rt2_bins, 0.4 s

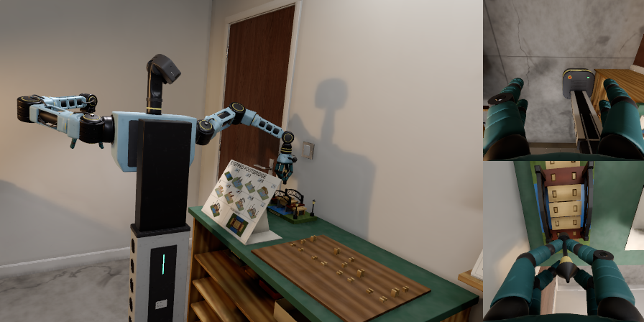R 35 -715 178, -1 1 -100, 1 100 1, 0, tips 18 -7 131, 19 9 131, -19 6 130, -19 -5 130. L 450 208 279, 0 0 -100, 0 -100 0, 112, tips 19 66 131, 19 -66 131, -19 -66 131, -19 66 131. Base. Camera -1324 402 567, 84 -52 -18, -51 -85 9

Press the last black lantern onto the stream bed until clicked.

0 175 105 87 128 127 128 255 128 128 128 128 128 128 128 128 128 128 128 128 128 128 128 128 128 128 0 128 128 128 128 128 128 128 128 128 128 128 128 128 128 128
